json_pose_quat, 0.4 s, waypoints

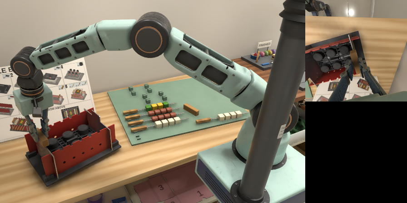R 440 560 1000, 17 6 -98, -27 96 1, 19. Base. Camera -366 534 1575, 76 -37 -53, -43 -90 1
{"arm": {"position": [0.440, 0.560, 1.000], "rotation": [0.088, -0.138, 0.986, 0.017], "gripper": 0.019}, "base": [0.000, 0.000, 0.000]}

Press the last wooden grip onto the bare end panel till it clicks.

{"arm": {"position": [0.440, 0.560, 0.999], "rotation": [0.087, -0.138, 0.986, 0.013], "gripper": 0.029}}
